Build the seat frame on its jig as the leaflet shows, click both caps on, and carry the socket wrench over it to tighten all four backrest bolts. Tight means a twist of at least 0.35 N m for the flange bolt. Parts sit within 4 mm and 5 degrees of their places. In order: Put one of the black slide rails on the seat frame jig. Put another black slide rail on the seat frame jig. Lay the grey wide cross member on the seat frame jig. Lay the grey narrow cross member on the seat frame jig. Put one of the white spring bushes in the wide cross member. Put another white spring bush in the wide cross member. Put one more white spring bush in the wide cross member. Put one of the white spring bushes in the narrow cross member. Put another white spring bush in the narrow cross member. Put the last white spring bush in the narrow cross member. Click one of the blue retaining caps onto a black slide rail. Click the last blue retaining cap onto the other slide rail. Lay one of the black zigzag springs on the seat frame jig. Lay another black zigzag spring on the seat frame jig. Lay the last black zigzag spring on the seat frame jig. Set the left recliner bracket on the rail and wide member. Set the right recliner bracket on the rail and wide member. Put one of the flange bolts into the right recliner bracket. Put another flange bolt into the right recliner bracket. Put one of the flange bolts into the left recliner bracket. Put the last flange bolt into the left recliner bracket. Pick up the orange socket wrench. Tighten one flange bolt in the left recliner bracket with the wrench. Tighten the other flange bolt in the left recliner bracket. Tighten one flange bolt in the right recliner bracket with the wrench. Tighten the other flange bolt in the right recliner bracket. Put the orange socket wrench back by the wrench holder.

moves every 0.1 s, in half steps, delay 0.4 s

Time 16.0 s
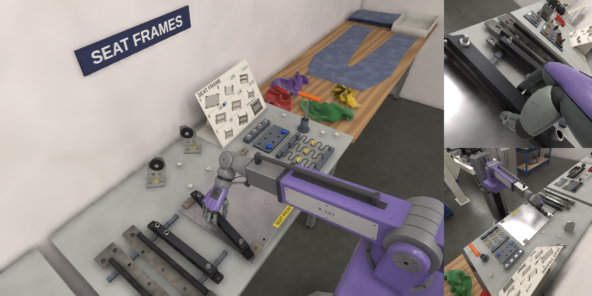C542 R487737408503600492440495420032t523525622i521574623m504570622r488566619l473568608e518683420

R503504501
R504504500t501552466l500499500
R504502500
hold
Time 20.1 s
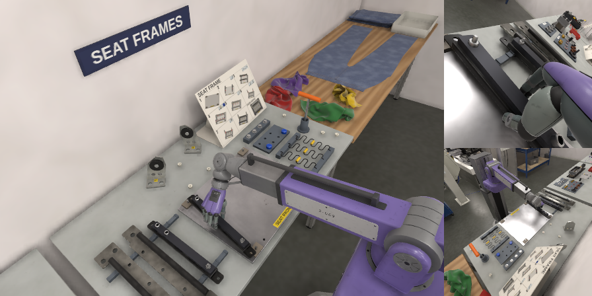C542 R486741408504600492455495411033t518525622i514574622m504571623r488566619l473569608e512687423

Rm501487495r499499500
Rr500504501
R503496496498490501500
R505496497498484501500
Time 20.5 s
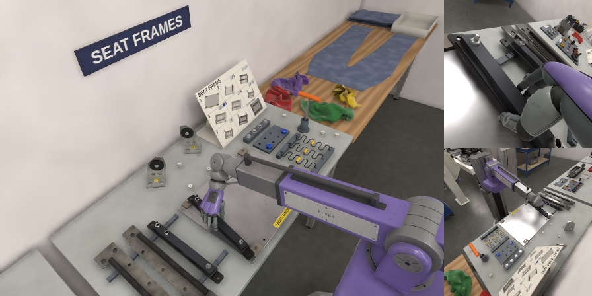C542 R485741407505600492458494409033t522523622i522575623m505569622r488564619l473569608e510687423

R509496500498480501500i495465489r500499499
R512496500498480501500
R509498500501482502500i496464489r500496499
Ri499463488r500494498
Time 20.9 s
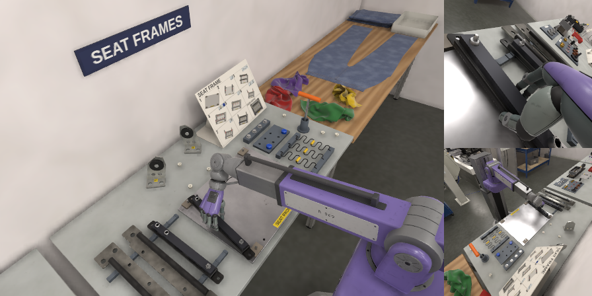C542 R485741407505600491459494409034t523523622i525576623m506569622r488566620l473569608e510688423

hold
Rr500501500
hold
R502498499498492501500
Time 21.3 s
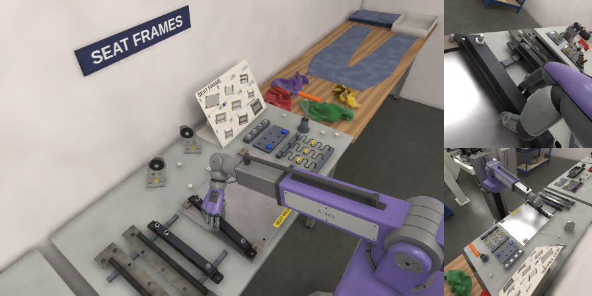C542 R487741408505600492466494406034t523524622i520576623m505569623r488565619l473569608e509688424

R497498495498488501500r500497499
R492498490498486501500
R491498487498484501500
R490500485497484499500r500501501
R491500489
R495500491498490501500t492553466i500462488r500503501
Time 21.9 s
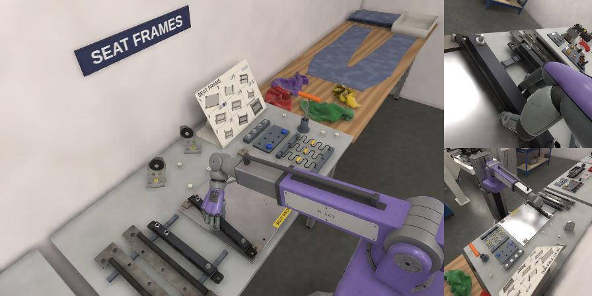C542 R487741408505600492468494406034t523524622i521576623m505569622r488563618l473569608e509688424

Rm500489496r500504501
R498500496
Rr501500500
R499500498501492502500i502461487m501488495r500497499
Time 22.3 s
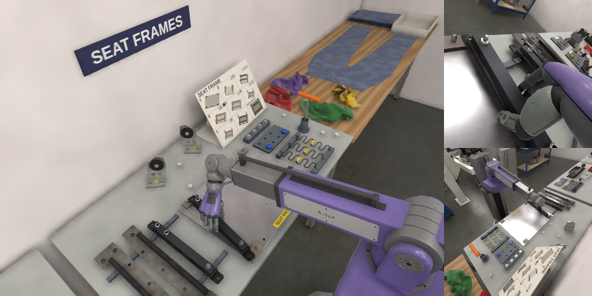C542 R485741406506599491472493404033t526523622i520576623m505567622r488562618l473569608e505688423

R501500502501488502500
R504500507501484502500
R508500510499482503500
R506500506i500462488m501489496r500501500
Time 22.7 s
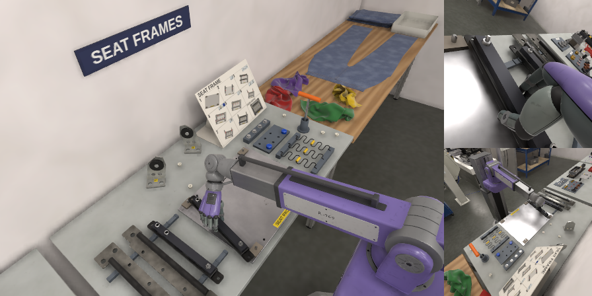C542 R485741406506599491474493404033t526524622i517576623m504568622r488565619l473569608e505688423

R502500504501488502500
hold
Rr500498500
Rt490552466r500496499
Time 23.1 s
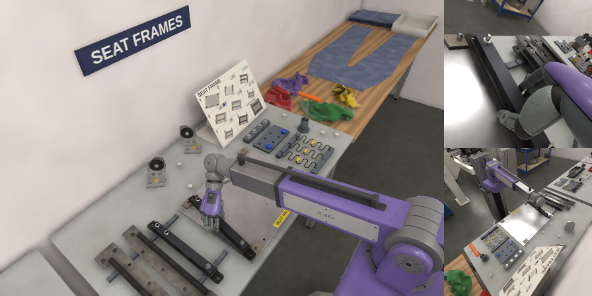C542 R486741407506599492478493403033t528524621i520576623m505567622r488562618l473569608e505688424

R500506500500496500500t493546475i501468492m501492497r500498499
R502506499501508502500t494516496i501490499m500497499r500501500
R502506499505522504500t500499500i500501500m500501500r500503501
R504506500507532505500r500503501l500501500
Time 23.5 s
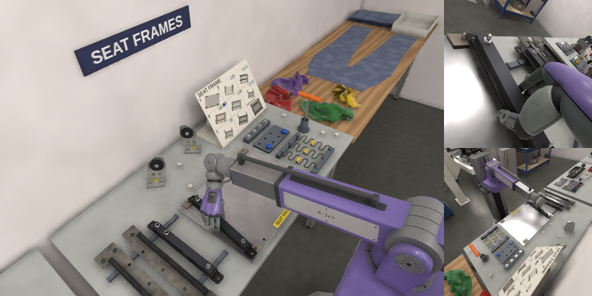C542 R486741408506600492480493402033t528524621i520577623m505568622r488562618l473569608e505688424

R504506500506538503500i499501500r500503500l500502500
R504502500506540503500t500500499i500502500m500501500r500503500
R504500500506540503500t500498499i500504500m500503500r500504500l500504500
R504498500508538502500t496495500i500506500m500507500r500509501l500507499
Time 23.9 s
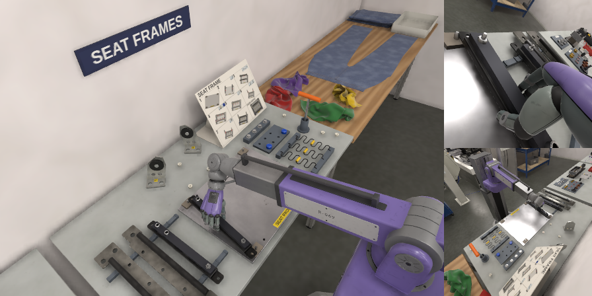C542 R486742408503600493469495405036t528522622i520577623m505569622r488562618l473569608e508688424

R504498500507536501500t491490500i501509500m499512500r500511501l499511498
R503498501505524502500t490493501m499510500r500514501l499510498
R503498501501510502500t492497501i501504500m499505501r500509500l499506499
Rt495501500i501500500m500499500r500504500l500501500
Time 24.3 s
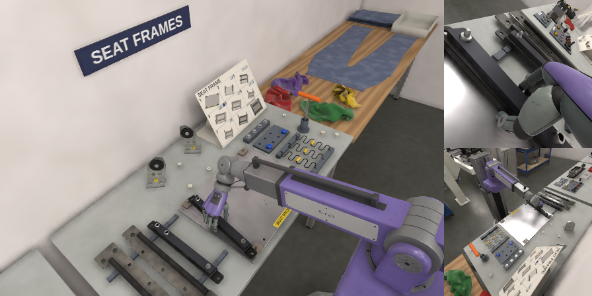C542 R486743408501600497444498417040t528521621i520580623m505572622r488567618l473572608e517687419

Ri500498500m500498500
Ri500497500
Rt499503500i500499500m500497500r500497500l500497501
Ri500496500m500495500r500495500l500495501
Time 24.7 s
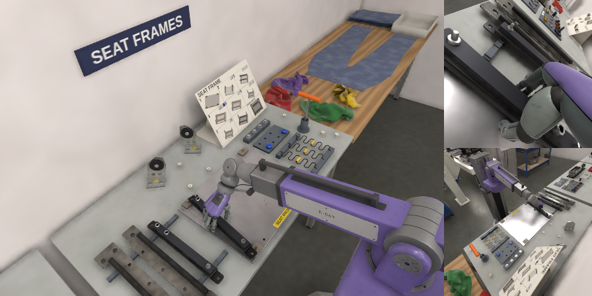C542 R487742408500600500433500426056t517514622i521588623m504582623r488581619l472583606e522686415

Ri500495500r500495500
Rt500502500m500495500r500495500l500495501
Ri500496500m500495500r500495500l500495501
Ri500496500m500495500r500495500l500494500
Rt500502500i500495500m500498500r500495500l500495500
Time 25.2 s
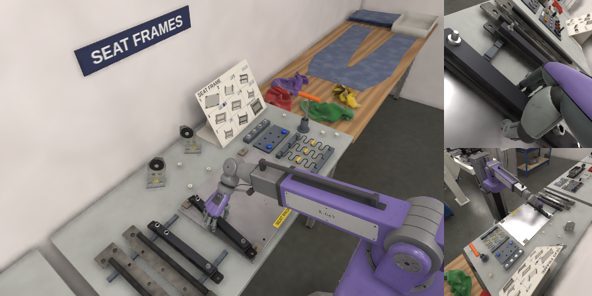C542 R487742408500600500433500426051t515516622i521585623m504579623r488579619l472581607e522686416

Rt500503500i500495500m500501500r500495500l500496500
Rt500504500i500495500r500501500l500494500
Rt500504500i500495500r500501500l500494500
Rt499500500i500494500l500495500
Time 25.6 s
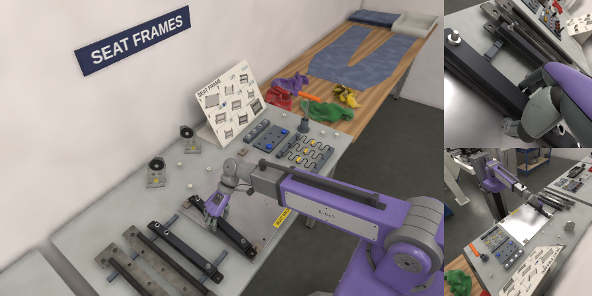C542 R487742408500600500433500426043t515518622i521579623m504573623r488572619l472573608e522686416

Rt500511498i500493499m500496499r500498500l500503500
R503500501t503533488i500481496m500490497r500495499
R503500501t507550473i499471491m500484495r500492498
Rt508552467i499467489m500483494r501491498l500501500
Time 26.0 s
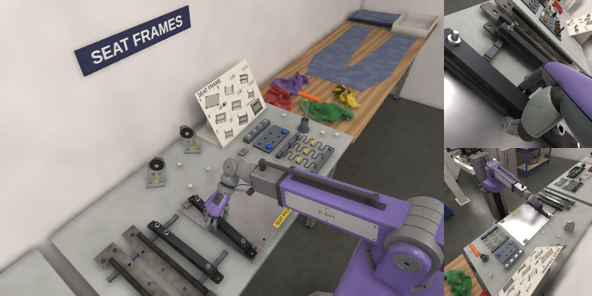C542 R487742408500600500433500426038t515521622i521574623m504574623r488572620l472567608e521686416

Rt508552467i499465488m501481494l500496500
hold
Rr501491498
Rt507552466m500481493
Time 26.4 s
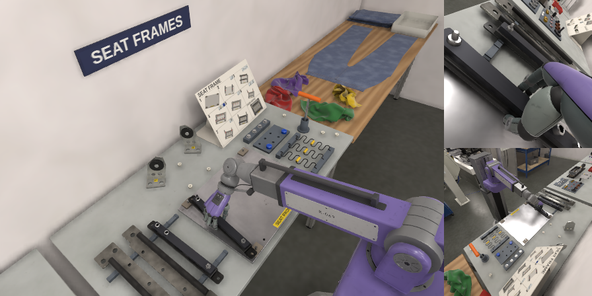C542 R487742408500600500433500426033t515524622i520573623m504572622r487571619l472570608e522686416

R504498498
R504490498
R504480498
R502470499l501500500
R502468499
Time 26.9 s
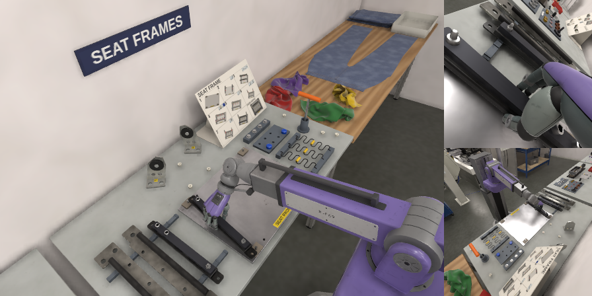C542 R486742408500600500433500426033t517524622i523572623m505571623r488570619l473567608e521686416

R502472499
hold
R503490501
hold
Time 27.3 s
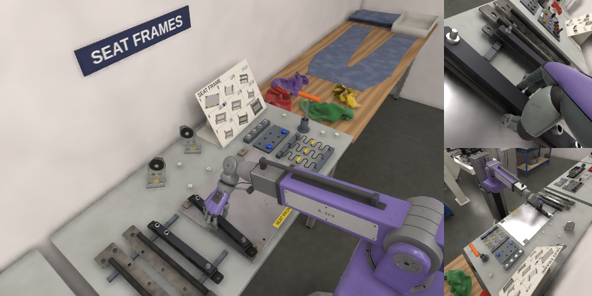C542 R487739408500600500433500426033t518524622i524572623m504571623r488570619l473567608e522684415

hold
R502492499500498500500
R503492501500494500500
R501494502500492500500
R501494502501490502500
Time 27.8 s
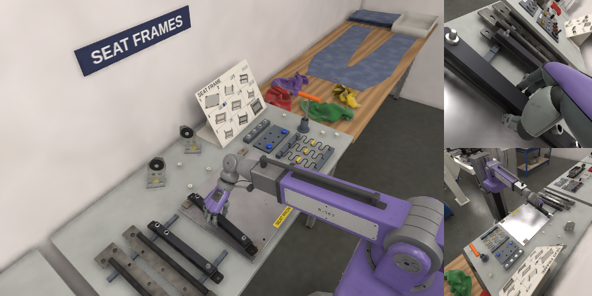C542 R487737408500600500433500426033t518524622i524572623m504571623r488570619l473567608e522682415

R501494502501488502500
R501494502500486500500
R501494502500490500500
R501494502500492500500t505552466i496464487r500491498l501499500
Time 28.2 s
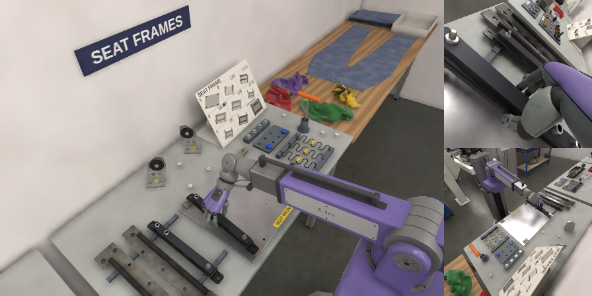C542 R486737408500600500436500423033t518524622i524572623m504571623r488570619l473567608e521682416

hold
R502492499l501501500
Rt505552466i499464487r501491498l500503500
hold
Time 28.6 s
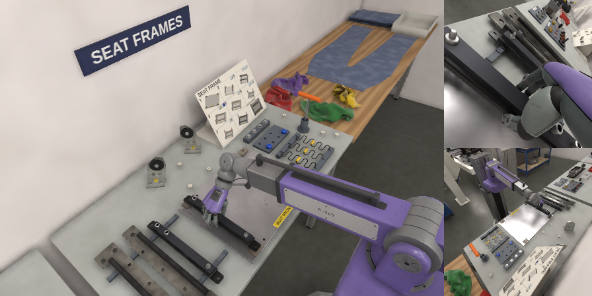C542 R486738408499600500442500418033t518524622i524572623m504571623r488570619l473567608e519682417

Rl498502500
R503494501
R503494501500498500500
R504494500497496499500t504552466i501465488l500499500
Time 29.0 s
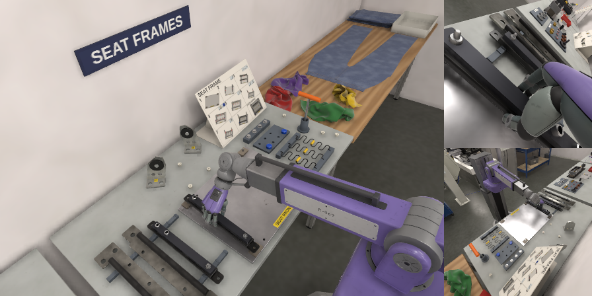C542 R486737408499600501443500418033t517524622i520573623m503571623r487569619l474568608e518682418

R504494500l500498500
hold
hold
R503492501500498500500t504552466l500497500
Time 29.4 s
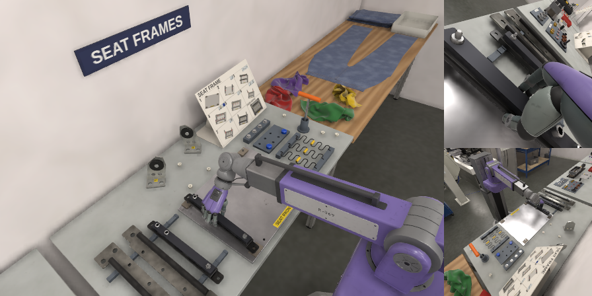C542 R486738409499600501444500417033t517524622i519573623m503571623r488569619l472570608e518682418

hold
R503492501500500500500
R504494498500500500500t503552467l500502500
R504494498499496498500
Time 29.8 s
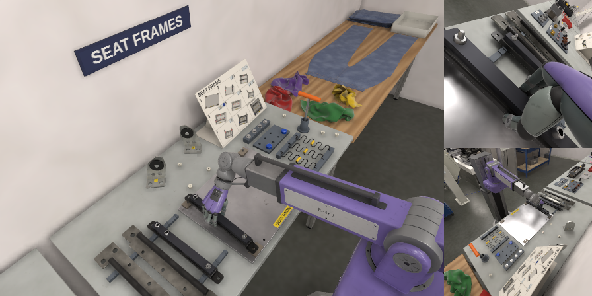C542 R486738409500600499445499417033t517524622i517573623m503571623r488569619l472568608e518683419

R504492498499490498500
R502492499499486498500l500499500
R502492499499486498500
hold
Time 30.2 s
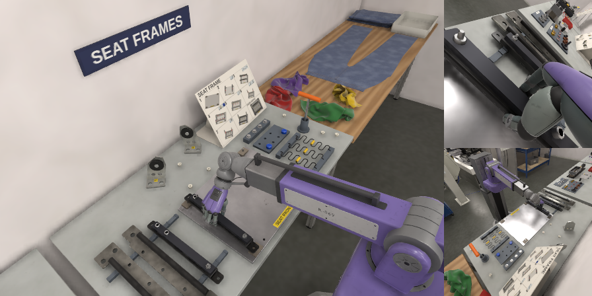C542 R486738409500600499446499416033t516524622i517573623m503571623r488569619l472567608e518683419

hold
hold
Rm502481493l500501500
hold
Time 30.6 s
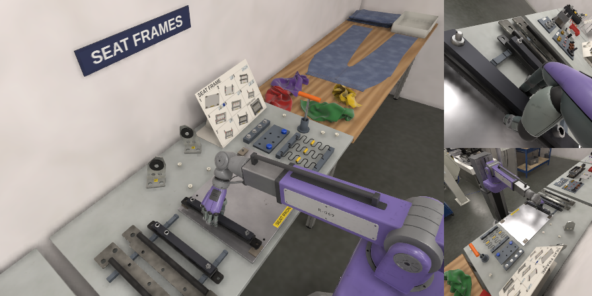C542 R486738408502600499453500412033t515524622i517573623m503571623r488569620l472567608e515683420

hold
R504494500500502500500t504552467r500491498l500499500
R504494500500504500500
R504494498500504500500
R502492499500504500500
R502492499501504502500
